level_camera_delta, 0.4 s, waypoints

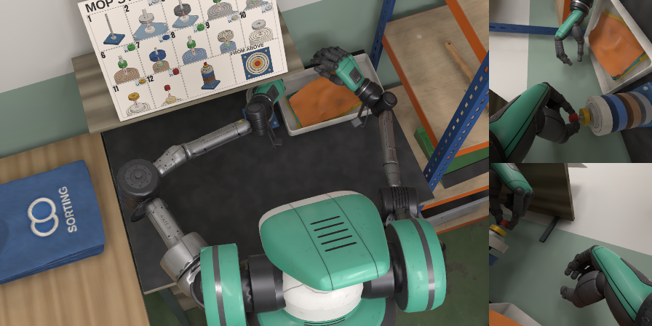R 146 1575 1011, -78 34 53, -24 -94 24, 20, tips 15 29 124, 21 64 125, 4 65 125, -12 64 122, -28 67 109. L -16 1521 909, -42 68 61, -79 7 -61, 4, tips 15 -33 124, 16 -59 126, 7 -45 62, -11 -43 56, -22 -42 51. Base. Camera 1709, -4 91 41, 100 4 0

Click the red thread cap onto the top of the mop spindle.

R500500500t500500500i500500500m500500500r500500500l500500500 L499503500500500500496t502483494i503518493m500500501r501501501l500500500 B500500500
